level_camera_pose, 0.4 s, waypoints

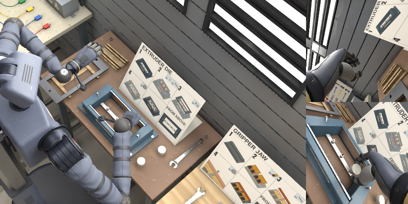R -20 1758 863, 0 100 -2, 32 1 95, 40, tips 16 19 124, 24 74 126, 6 73 126, -10 43 56, -22 41 51. L -175 1626 1185, 28 57 77, -70 67 -25, 20, tips 15 -29 124, 21 -64 125, 4 -64 125, -12 -65 121, -28 -66 109. Base. Camera 2677, 5 87 49, 100 -6 0
R495940466500600498532501595040t500500500i500500500m500500500r500500500l500500500 L456906546528557577430567475020t500500500i500500500m500500500r500500500l500500500 B500500500

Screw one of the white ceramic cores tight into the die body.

R495939466500600499446501584042t500499500i500501500m500502500r500498506l501499505 L456907547527558577430567475020
